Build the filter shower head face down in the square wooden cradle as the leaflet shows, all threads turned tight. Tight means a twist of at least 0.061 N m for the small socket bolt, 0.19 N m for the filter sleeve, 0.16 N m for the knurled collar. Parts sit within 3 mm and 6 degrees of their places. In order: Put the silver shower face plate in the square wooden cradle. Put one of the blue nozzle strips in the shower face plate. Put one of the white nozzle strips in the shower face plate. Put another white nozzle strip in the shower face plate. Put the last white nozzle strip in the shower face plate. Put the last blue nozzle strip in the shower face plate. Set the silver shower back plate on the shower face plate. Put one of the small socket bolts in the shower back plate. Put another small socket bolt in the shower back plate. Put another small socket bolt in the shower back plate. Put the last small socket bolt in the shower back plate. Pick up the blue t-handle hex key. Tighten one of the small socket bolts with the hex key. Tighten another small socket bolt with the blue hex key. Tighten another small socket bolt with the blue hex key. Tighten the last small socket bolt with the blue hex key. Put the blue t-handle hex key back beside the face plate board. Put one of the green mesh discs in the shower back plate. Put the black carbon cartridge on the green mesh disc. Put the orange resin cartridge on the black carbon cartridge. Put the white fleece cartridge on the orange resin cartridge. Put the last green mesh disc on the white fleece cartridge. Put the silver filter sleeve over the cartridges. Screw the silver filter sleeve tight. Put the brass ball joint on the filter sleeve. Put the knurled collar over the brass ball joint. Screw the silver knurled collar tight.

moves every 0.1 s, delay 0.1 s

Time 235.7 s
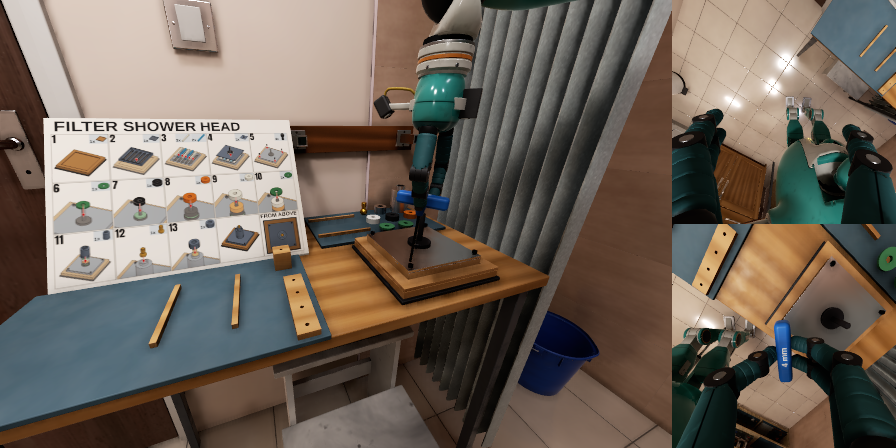C522 R531527332500600501540499592010t500486645i512514646m488514646e604459321 L426469225500600500562499578126t500575645i512426647m488426647e405434157 E448522

R501500501501441500500
R501499501501441500500e502500499
R501500502501441500500
R500500502501442500500
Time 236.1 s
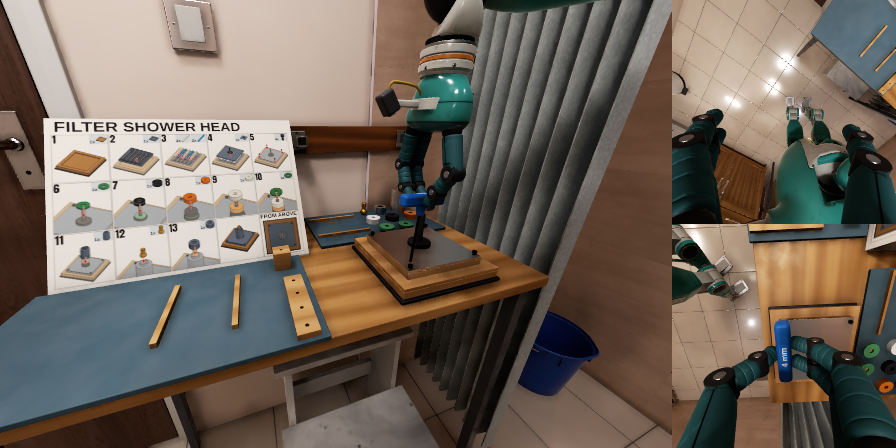C522 R531528333499600501455499589010t500486645i512514646m488514646e605461321 L426469225500600501562500578126t500575645i512426647m488426647e406434157 E448522

R499500502501441500500
R499499502501441500500
R499500501501441500500e500498500
R498500501501441500500
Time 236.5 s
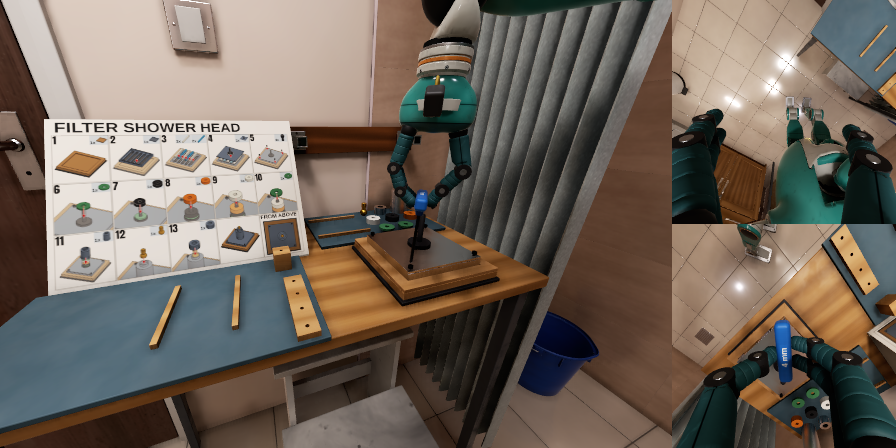C522 R531528334499600500403499523010t500486645i512514646m488514646e605462321 L426470225500600500562500578126t500575645i512426647m488426647e406434157 E448522

R498500501501441500500
R498499501502441501500
R499500500501441500500e499498501
R498500499501441500500
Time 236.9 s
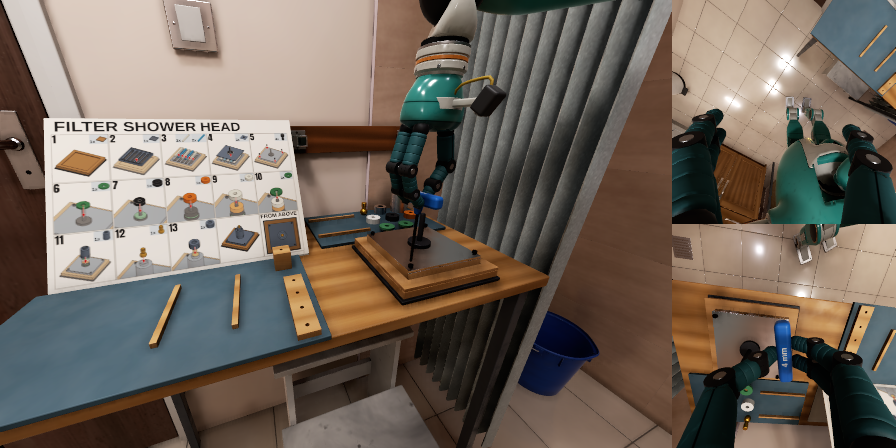C522 R530527334499600500420499441010t500486645i512514646m488514646e604461321 L426469225500600500562499578126t500575645i512426647m488426647e406434157 E448522

R498499499501441500500
R498499499501441500500
R499500498501441500500e498498501
R499500498502441500500
